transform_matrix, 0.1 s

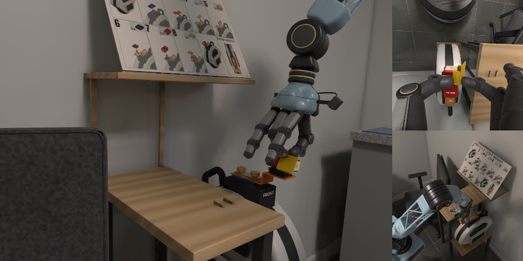R 555 -134 896, 4 15 -99, 24 96 16, 13, tips 0 -20 157, 30 106 171, 0 17 159, -30 106 171. Base. Camera 307 559 1059, 60 -79 -15, -79 -61 3
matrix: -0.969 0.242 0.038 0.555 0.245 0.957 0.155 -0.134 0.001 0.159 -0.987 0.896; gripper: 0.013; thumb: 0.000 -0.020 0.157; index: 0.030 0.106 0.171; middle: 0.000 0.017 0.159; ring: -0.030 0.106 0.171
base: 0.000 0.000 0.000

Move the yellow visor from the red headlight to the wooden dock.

matrix: -0.969 0.242 0.037 0.555 0.245 0.957 0.155 -0.134 0.002 0.159 -0.987 0.895; gripper: 0.000; thumb: 0.000 -0.015 0.155; index: 0.030 0.099 0.175; middle: 0.000 0.010 0.157; ring: -0.030 0.101 0.174
